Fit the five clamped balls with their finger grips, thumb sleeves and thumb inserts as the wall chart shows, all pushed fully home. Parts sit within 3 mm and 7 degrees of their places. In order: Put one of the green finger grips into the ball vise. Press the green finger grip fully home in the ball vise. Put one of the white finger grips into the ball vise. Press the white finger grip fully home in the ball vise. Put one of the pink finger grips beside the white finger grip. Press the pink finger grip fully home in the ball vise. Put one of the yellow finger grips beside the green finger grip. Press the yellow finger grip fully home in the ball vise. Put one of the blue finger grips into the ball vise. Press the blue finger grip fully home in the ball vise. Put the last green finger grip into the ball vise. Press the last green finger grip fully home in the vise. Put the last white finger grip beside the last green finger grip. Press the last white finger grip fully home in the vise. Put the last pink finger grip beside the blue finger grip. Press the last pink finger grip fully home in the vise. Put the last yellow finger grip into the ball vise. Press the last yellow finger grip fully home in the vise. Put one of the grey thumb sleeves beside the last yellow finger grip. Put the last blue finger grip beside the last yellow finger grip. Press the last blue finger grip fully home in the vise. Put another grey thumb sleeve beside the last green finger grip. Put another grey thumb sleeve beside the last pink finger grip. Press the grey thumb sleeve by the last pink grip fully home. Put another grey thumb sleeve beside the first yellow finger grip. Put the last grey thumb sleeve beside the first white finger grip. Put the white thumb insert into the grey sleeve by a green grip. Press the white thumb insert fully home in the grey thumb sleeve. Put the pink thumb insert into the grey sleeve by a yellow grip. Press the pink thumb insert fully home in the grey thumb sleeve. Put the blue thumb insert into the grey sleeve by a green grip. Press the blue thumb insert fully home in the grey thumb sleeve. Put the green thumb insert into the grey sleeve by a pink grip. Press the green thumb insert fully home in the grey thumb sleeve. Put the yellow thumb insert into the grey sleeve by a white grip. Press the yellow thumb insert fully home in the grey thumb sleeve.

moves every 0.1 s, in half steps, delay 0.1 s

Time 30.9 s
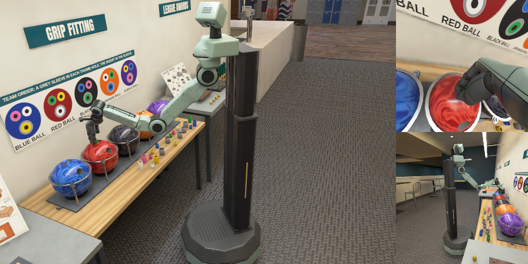C529 R329717632495599484444510582004t520541649i530555648m508575650r486552567e432689621

R499500502
R500500500
R501500498503500497500t499508498m500494498
R497502497514500493500t500502500i500499500m500498500
R494504493520500490500t500499500i500501500m500501500
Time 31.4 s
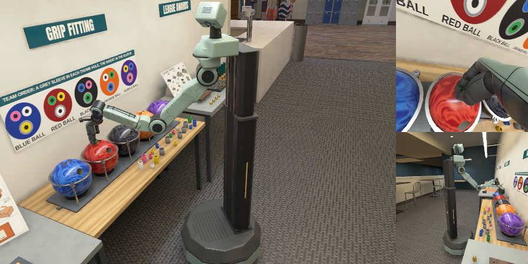C529 R329717632496599485444510582005t520541649i530555648m508575650r486552567e432688621

R496504494514500493500
Rt500500499i501506502m500501499
R502502501t500500499i501503501m500502500
R503500499t500498499i501506501m500505500
R501500498t500494500i500508500m500509500r500498504
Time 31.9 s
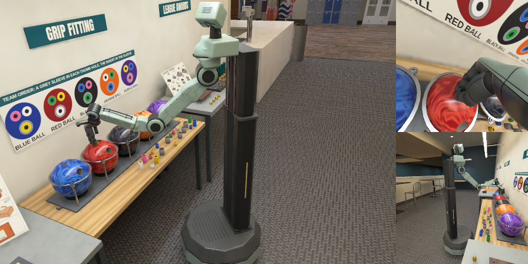C529 R328718631501600495444504583008t520538649i529553648m508577650r486552567e430686618

Ri502518502m500509500r500497508
R500496500t500497500i502519502m500504500r500497509
R500492504t499500500i501513501r500499507
R503496521i500509500m500498500r500499505
R506502529t500501500m500497500r500500503
